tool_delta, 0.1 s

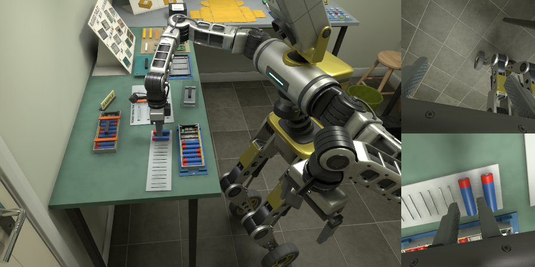R -135 744 816, 0 100 0, -6 0 100, 26. L 238 563 350, 0 100 0, -46 0 89, 110. Base. Camera 1623, 2 68 73, 100 -2 0

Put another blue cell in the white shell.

R500500504500500500500 B500500500
